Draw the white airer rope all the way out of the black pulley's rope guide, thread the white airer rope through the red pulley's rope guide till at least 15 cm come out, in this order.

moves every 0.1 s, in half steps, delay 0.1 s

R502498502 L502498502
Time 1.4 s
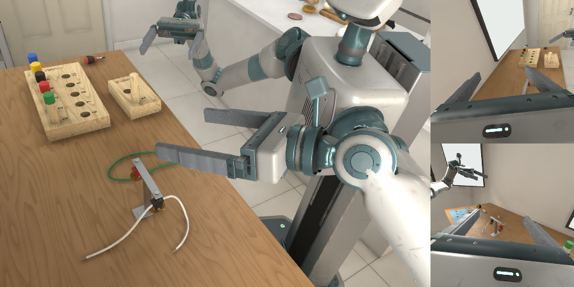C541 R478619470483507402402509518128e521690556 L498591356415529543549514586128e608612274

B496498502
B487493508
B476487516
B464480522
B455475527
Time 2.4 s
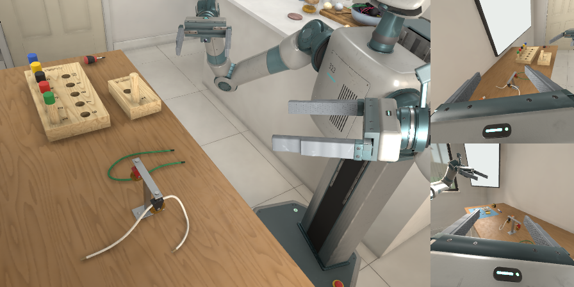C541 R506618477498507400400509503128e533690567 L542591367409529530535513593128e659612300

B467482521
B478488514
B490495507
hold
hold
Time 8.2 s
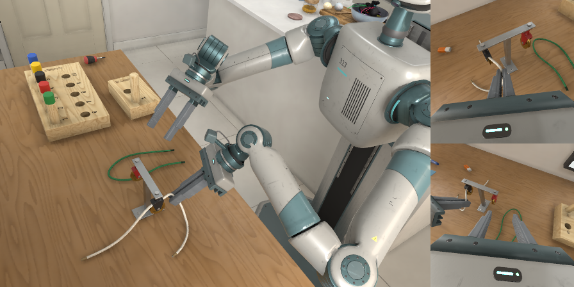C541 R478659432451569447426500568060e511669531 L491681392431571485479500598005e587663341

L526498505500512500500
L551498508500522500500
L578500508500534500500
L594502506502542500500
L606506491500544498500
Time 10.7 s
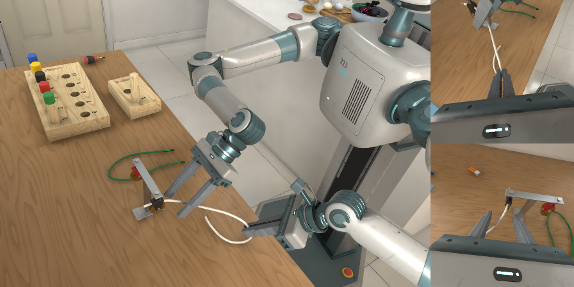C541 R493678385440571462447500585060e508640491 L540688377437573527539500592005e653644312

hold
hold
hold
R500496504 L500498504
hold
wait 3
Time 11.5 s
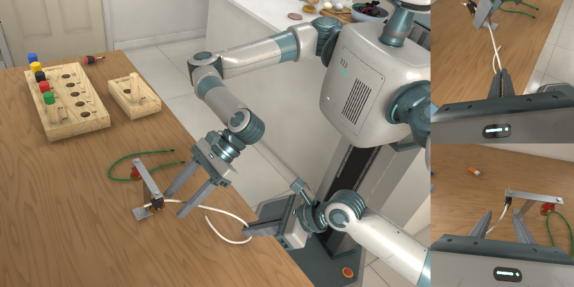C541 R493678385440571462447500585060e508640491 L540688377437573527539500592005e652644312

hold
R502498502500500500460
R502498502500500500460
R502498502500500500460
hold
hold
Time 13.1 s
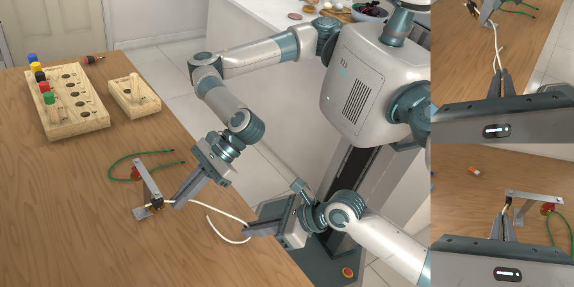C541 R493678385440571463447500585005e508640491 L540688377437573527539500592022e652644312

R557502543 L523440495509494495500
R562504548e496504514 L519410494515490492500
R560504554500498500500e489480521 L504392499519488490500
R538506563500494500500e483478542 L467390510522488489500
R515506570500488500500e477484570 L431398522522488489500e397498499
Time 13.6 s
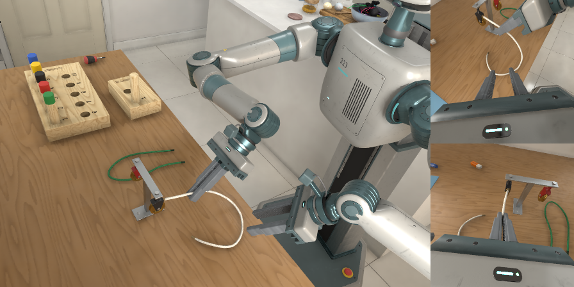C541 R505678394440570462446500584005e507641495 L542675376438573529534491594040e654638311

R489508575502484498500e474494595 L407406531522488489500
R468506577502480500500e476494610 L397408533521488491500
R456506575500480500500e478494624 L397408533521488491500
R454506575500478500500 L397408531521488491500
R455506573500478500500 L399408532521486491500
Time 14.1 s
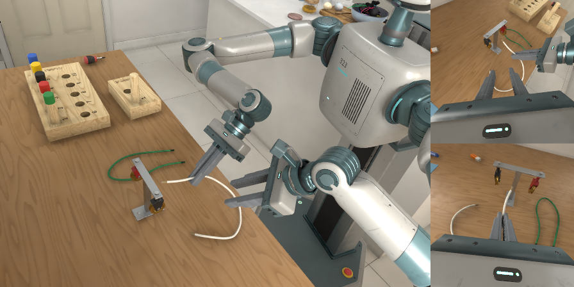C541 R502680409445570456437500578005e502638514 L524655381442573536524473593040e629637313

R455506571500478500500 L401412532519486490500
R460504563500482500500 L414424529517488492500
R469502551500486500500 L431438524513490496500
R482500532500490500500 L458462515508494497500
L481480506
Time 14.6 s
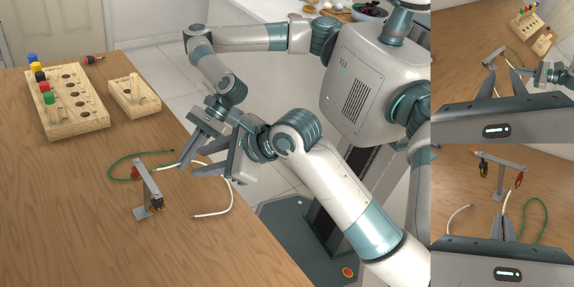C541 R493682423452571448427500568005e501637539 L504638387444572541514459590040e605632320

L496492501
hold
hold
hold
R494496499 L481510506503494494500
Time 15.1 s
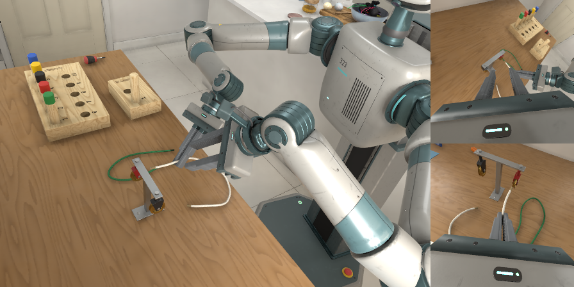C541 R492682424453571447425500566005e501637542 L502636387443571542512457590040e602631321

R486494496 L456522511506488487500
R479492493 L430538515511480477500
R477492491e497488494 L415546518512474471500
R477490489 L407550521514472469500
R479490487 L405550520514470469500
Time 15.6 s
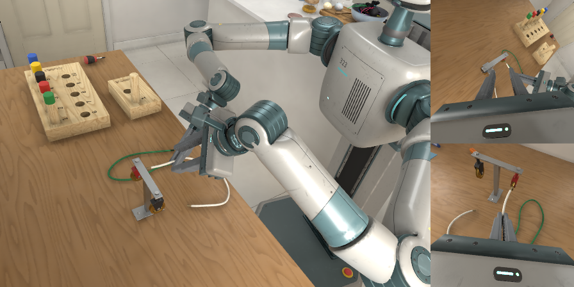C541 R489681423453571447425500566005e501636541 L492641389448575541499452588040e592631327

R478490485 L405550520514470468500
R474490483 L407552521514470468500
R469488478 L408554523514470468500
R463488471 L414556526512472471500
R462488469 L430556527509478479500
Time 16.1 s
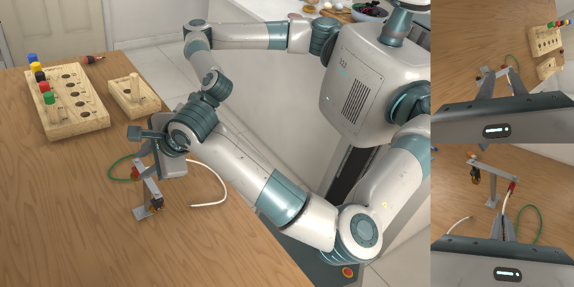C541 R482679419453571447425500566005e500634538 L469654394460583540466447577040e570630345

R462488469 L446554528506486487500
R467488472e497488473 L462554528
R475490477 L472554529
R486494486 L480554532
R493496495 L484554530498498502500
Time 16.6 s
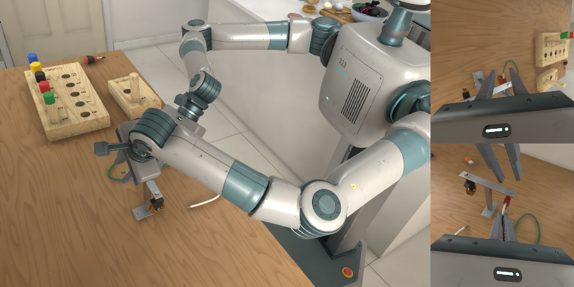C541 R475678413453571447425500566005e500632533 L459665399465585540455447572040e563632354

L486546529
L491538521
L494522513
hold
hold
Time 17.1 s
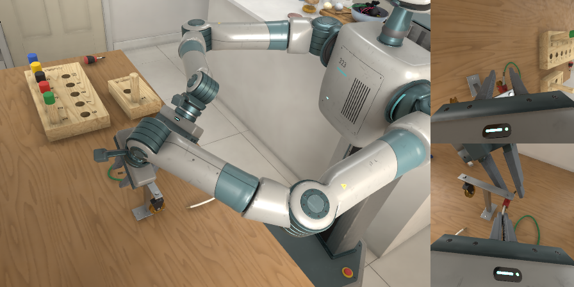C541 R474677412453571447425500566005e500632533 L456675404464585539455448572040e561636358

hold
hold
hold
L504496500
R502498498 L504496499
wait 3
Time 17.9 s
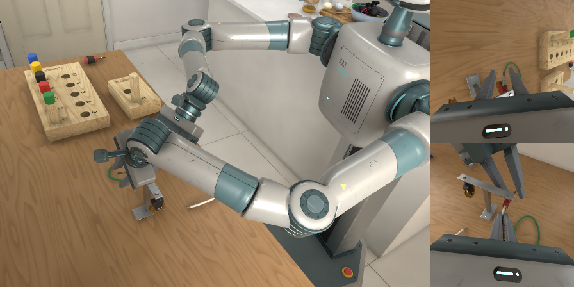C541 R474677412453571447425500566005e500632533 L456675404464585539455448572040e561637358

hold
L504498500500500500460
hold
hold
hold
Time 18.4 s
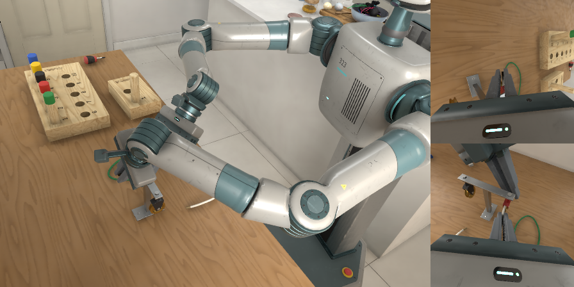C541 R474677412453571447425500566005e500632533 L456675404464585539455448572005e561637358

hold
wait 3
R502498500500500500535
hold
hold
hold
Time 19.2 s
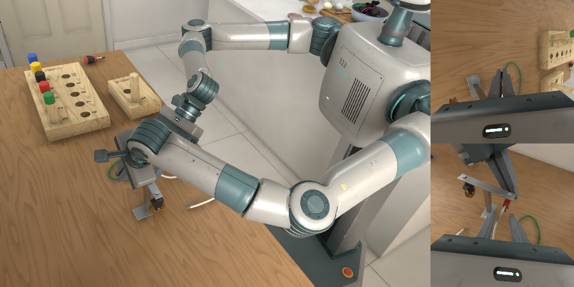C541 R474677412453571447425500566040e500632533 L456675404464585539455448572005e561637358

R507492505 L493500493502498502500
R514482514 L475502475503496508500
R521468523 L455506454504492515500
R528458532 L438510436503488521500
R529450538 L433516425503482525500
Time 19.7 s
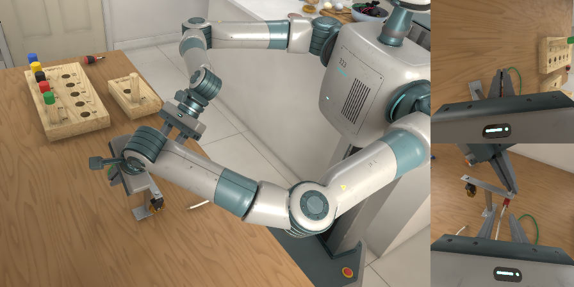C541 R476674414453570447425500566040e500631534 L451676399459582539456444570005e561637358

R527444544 L438524420503476525500
R514438552 L448532417503470523500
R501432559e505458557 L458538416503466521500
R488430565e508454562 L464542415502462518500e520540488
R481426568e508456564 L469544413502460516500
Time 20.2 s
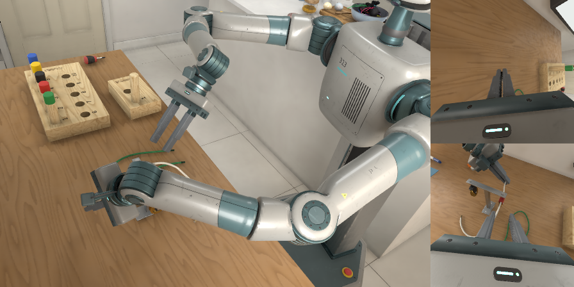C541 R479662425453570447425500566040e500624543 L439682382440573532453435560005e564642357

R482434562 L474544420502462514500
R483442552 L478536433500468512500
R487460537 L488524452501478508500
R493478521 L495512473
hold
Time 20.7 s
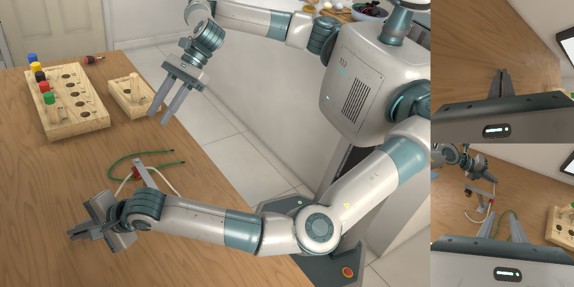C541 R475650436453571447425500566040e502617555 L434690368428567518446430547005e567649354

R502496502 L502500498500498502500
hold
hold
hold
L502496500500500500535
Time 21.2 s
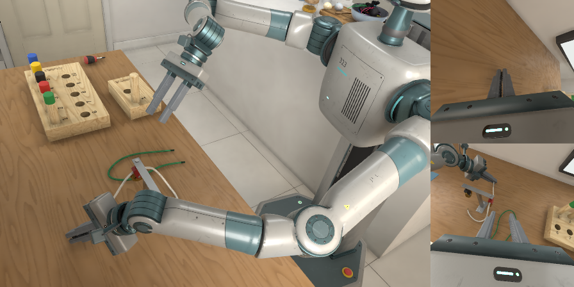C541 R475650437453571447425500566040e503616556 L433691367427567517446430547005e568650354

hold
hold
hold
L506494501
L514482498
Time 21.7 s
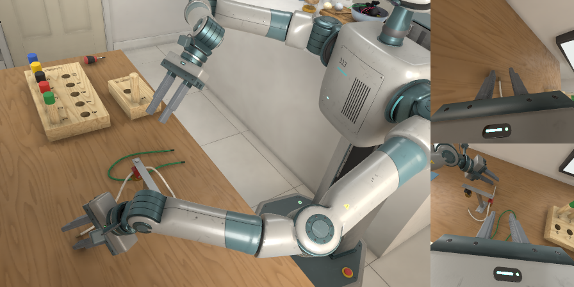C541 R475650437453571447425500566040e502616556 L433691367428567517446430546040e568650354

L527468495
L541448491
L550434484
L558420471
L562410459
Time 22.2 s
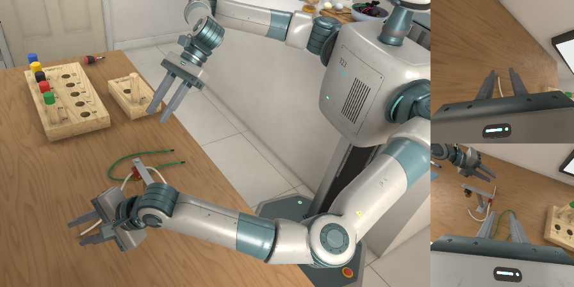C541 R475650437453571447425500566040e502616556 L440682365427567516446430547040e573648348

L565404452
L563404451
L556416457
L545432465
L529456479
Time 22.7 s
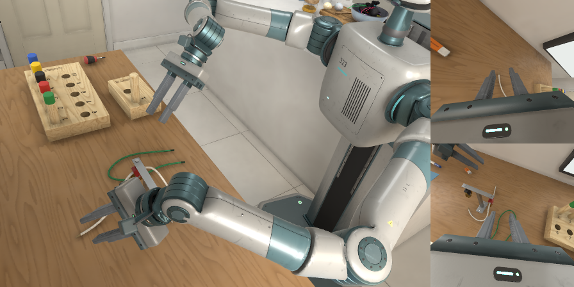C541 R475650437453571447425500566040e503616556 L452664355427567516446430546040e583641336

hold
hold
hold
hold
hold
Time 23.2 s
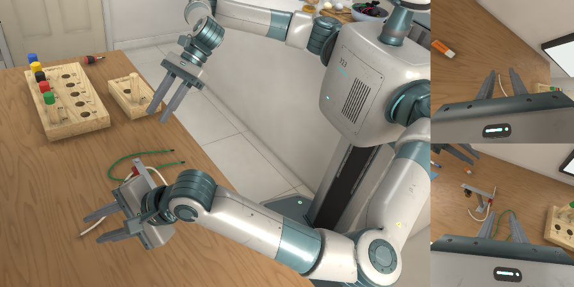C541 R475650437453571447425500566040e502616556 L455660353427567517446430546040e585639333

hold
hold
hold
hold
hold
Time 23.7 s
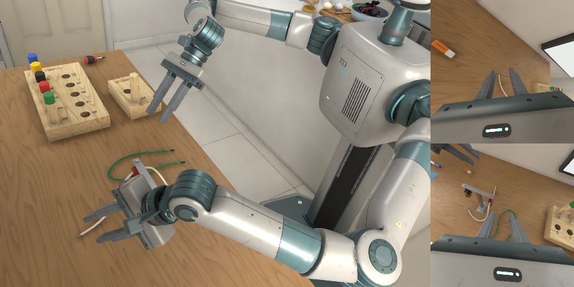C541 R475650437453571447425500566040e502616556 L455660353427567517446430546040e585639333

done
